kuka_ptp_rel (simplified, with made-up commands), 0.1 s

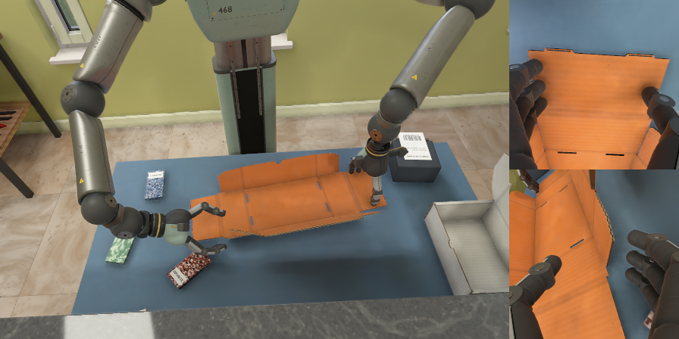R joints 46 40 -60 59 -66 36 123, 545 -162 57, -1 89 -46, 88 -20 -42, 70, tips 0 -45 145, 23 43 146, 0 43 146, -23 43 146. L joints 86 49 -121 104 -57 -11 -36, 448 285 19, -1 1 -100, 100 1 -1, 105, tips 0 62 145, 23 -60 147, 0 -60 147, -23 -61 147. Torso joints 804. Base. Camera 1023 -93 858, -64 5 -77, 15 99 -6

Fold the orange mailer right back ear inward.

R: PTP_REL {A1 -1.36, A2 -0.54, A3 1.03, A4 2.43, A5 1.44, A6 -2.09, A7 1.89}
R: GRIP(70.3)
L: GRIP(90.0)
